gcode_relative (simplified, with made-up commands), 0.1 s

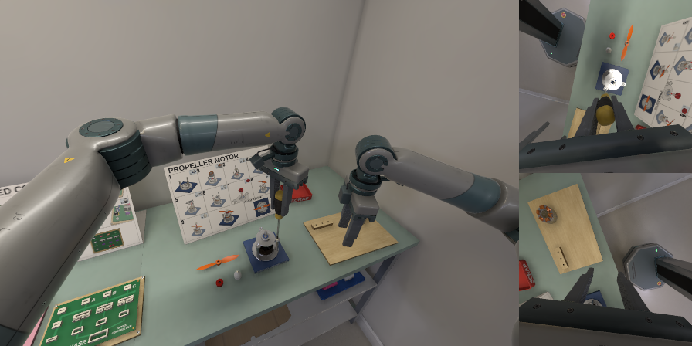R 468 -343 188, 0 0 -100, -94 35 0, 56. L 562 -169 233, 0 0 -100, 83 55 0, 29. Base. Camera 143 -21 668, 80 -17 -57, -20 -98 0

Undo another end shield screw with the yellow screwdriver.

T2 G91 G1 X0.5 Y0.2 Z-1.7 A0.0 B0.0 C0.0 S18.7
